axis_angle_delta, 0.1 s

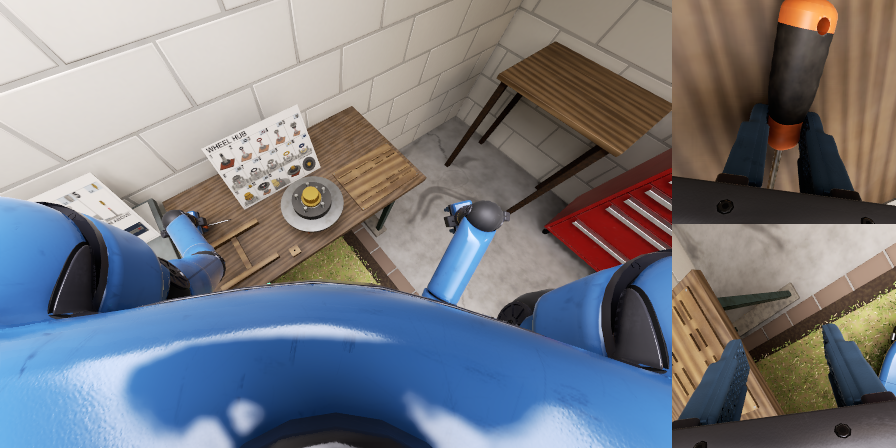R 427 -353 246, 40 -16 -91, -89 -29 -34, 60. L 424 617 12, 29 19 -94, 87 36 34, 27. Base. Camera 88 5 917, 40 3 -92, 8 -100 0

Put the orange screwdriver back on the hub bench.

right position: 0.1 0.0 0.0
left position: 0.0 -0.1 -0.1; rotation: -0.67 0.74 0.02 0.1; gripper: 4.0
base: 0.0 0.0 0.0
